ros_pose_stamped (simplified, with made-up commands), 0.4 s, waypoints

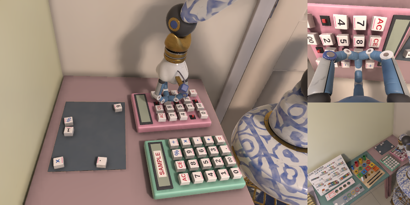R 409 -134 43, -1 0 -100, 92 -39 -1, 0, tips 0 -8 133, 7 3 133, -6 3 133. Base. Camera 561 385 505, -16 -73 -67, -99 11 11
pose: {position: {x: 0.4092, y: -0.1343, z: 0.0427}, orientation: {x: -0.832, y: -0.554, z: 0.003, w: 0.003}}
gripper: {position: 0.0000}
thumb: {thumb_x: 0.0000, thumb_y: -0.0077, thumb_z: 0.1330}
index: {index_x: 0.0069, index_y: 0.0032, index_z: 0.1335}
middle: {middle_x: -0.0063, middle_y: 0.0028, middle_z: 0.1335}
base: {forward: 0.0000, left: 0.0000, turn_left: 0.000}

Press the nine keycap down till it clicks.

pose: {position: {x: 0.4114, y: -0.1326, z: 0.0447}, orientation: {x: -0.834, y: -0.552, z: 0.001, w: 0.006}}
thumb: {thumb_x: 0.0000, thumb_y: -0.0055, thumb_z: 0.1326}
index: {index_x: 0.0017, index_y: 0.0007, index_z: 0.1306}
middle: {middle_x: -0.0006, middle_y: 0.0006, middle_z: 0.1304}
base: {forward: 0.0000, left: -0.0003, turn_left: -0.001}
